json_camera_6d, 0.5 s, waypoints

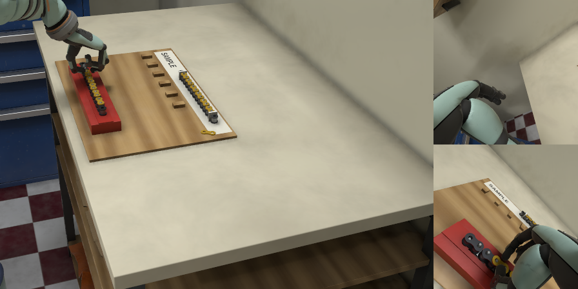R -265 -146 1245, -11 82 56, 93 -11 35, 4, tips 15 26 91, 16 48 92, 6 37 56. L -425 -565 1331, -4 84 53, -73 34 -60, 81, tips 13 10 103, 18 -89 104, 3 -90 105. Camera 1426, 4 -84 -54
{"right": {"position": [-0.265, -0.146, 1.245], "rotation": [-0.348, -0.561, 0.751, 0.931, -0.112, 0.348], "gripper": 0.004, "thumb": [0.015, 0.026, 0.091], "index": [0.016, 0.048, 0.092], "middle": [0.006, 0.037, 0.056]}, "left": {"position": [-0.425, -0.565, 1.331], "rotation": [0.686, 0.412, -0.599, -0.726, 0.343, -0.596], "gripper": 0.081, "thumb": [0.013, 0.010, 0.103], "index": [0.018, -0.089, 0.104], "middle": [0.003, -0.090, 0.105]}}

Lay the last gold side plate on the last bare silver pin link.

{"right": {"position": [-0.105, -0.093, 1.158], "rotation": [-0.019, -0.553, 0.833, 0.998, 0.040, 0.049], "gripper": 0.022, "thumb": [0.014, 0.015, 0.091], "index": [0.014, 0.063, 0.092], "middle": [0.006, 0.036, 0.062]}, "left": {"position": [-0.425, -0.565, 1.331], "rotation": [0.686, 0.411, -0.600, -0.726, 0.344, -0.595], "gripper": 0.081, "thumb": [0.013, 0.010, 0.103], "index": [0.018, -0.089, 0.104], "middle": [0.003, -0.090, 0.105]}}
